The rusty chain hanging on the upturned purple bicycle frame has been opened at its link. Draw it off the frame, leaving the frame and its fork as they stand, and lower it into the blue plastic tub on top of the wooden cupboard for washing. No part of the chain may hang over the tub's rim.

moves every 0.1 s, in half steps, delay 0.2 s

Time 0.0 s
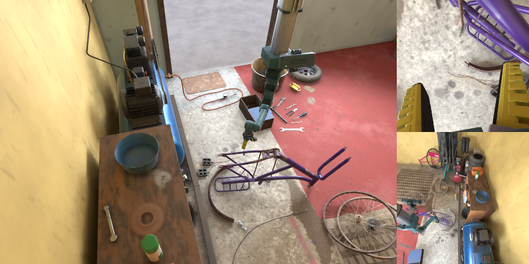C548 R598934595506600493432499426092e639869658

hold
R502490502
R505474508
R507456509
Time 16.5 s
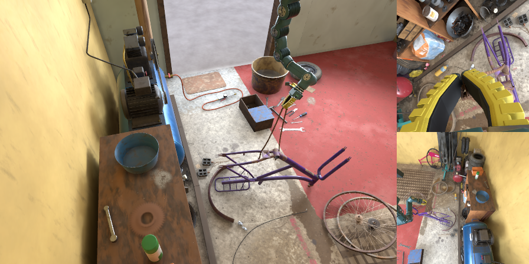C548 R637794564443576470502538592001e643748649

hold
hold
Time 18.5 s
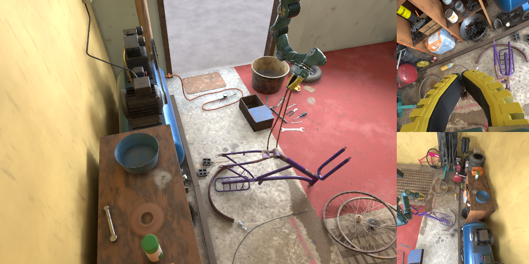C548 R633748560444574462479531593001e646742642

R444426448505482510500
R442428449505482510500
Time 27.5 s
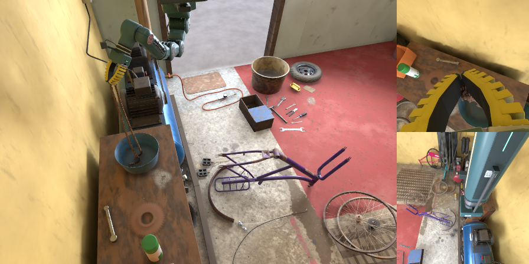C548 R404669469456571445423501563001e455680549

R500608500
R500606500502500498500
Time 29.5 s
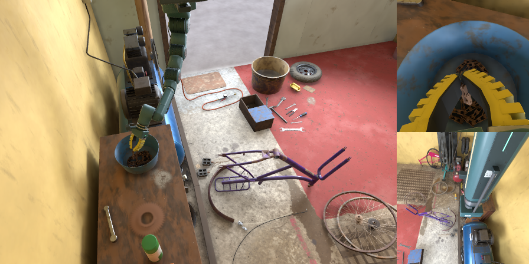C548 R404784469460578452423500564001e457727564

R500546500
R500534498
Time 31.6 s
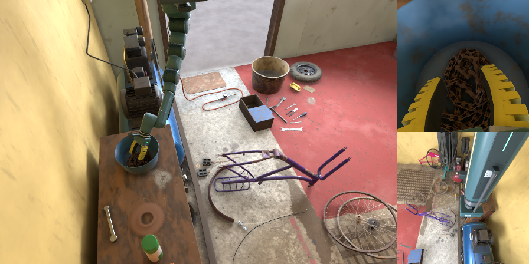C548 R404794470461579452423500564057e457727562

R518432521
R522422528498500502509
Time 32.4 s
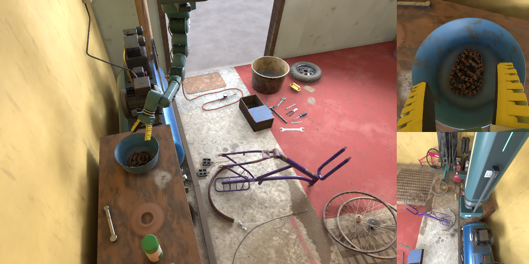C548 R415762484460577450423500563089e464734580

R522460526
R518470521
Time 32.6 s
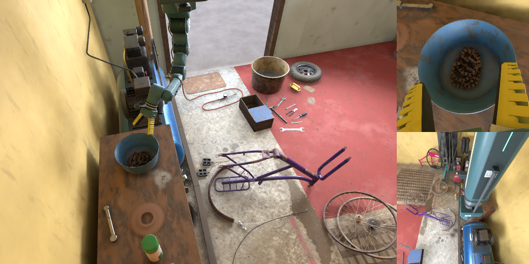C548 R418757487459577450423500563091e465734582

R511482513
R504494506
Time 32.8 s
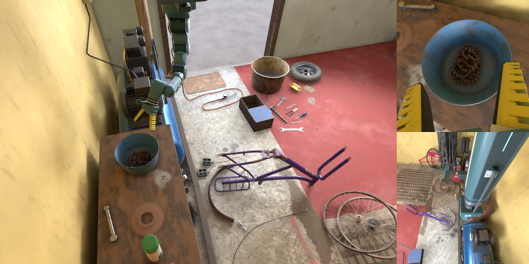C548 R421752490460577450423501563092e466734585

hold
Re500510498
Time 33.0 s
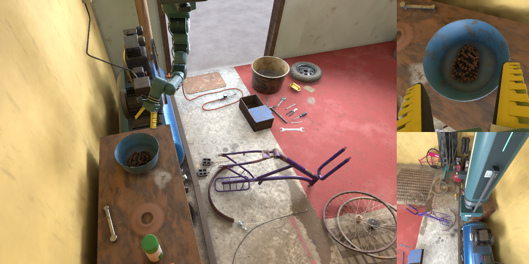C548 R421752491460577450423500563092e466734585

hold
hold
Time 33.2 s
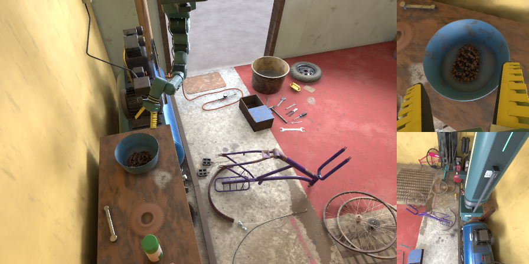C548 R421752491460577450423500563092e466735585

hold
hold
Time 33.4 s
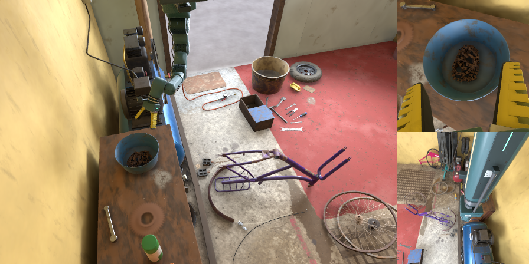C548 R421752491460577450423500563092e466735585

hold
hold
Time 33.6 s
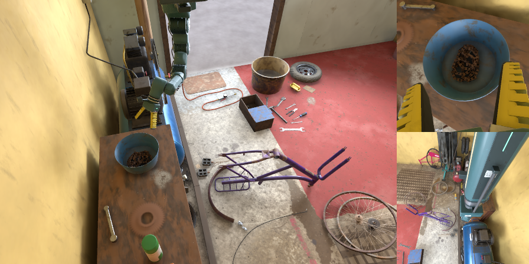C548 R421752491460577450423500563092e466735585

hold
hold
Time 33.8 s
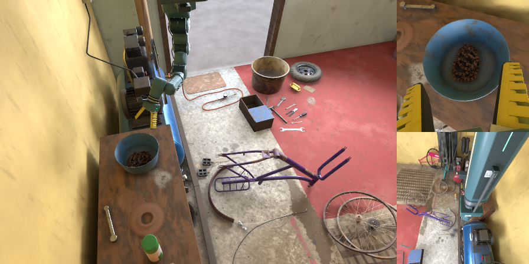C548 R421752491460577450423500563092e466735585

hold
hold
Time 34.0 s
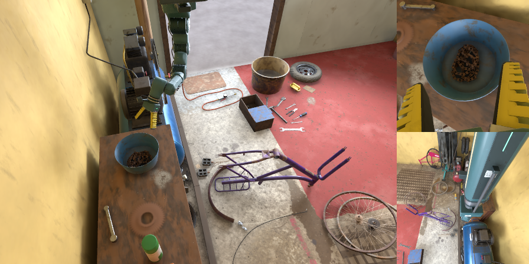C548 R421752491460577450423500563092e466735585

done
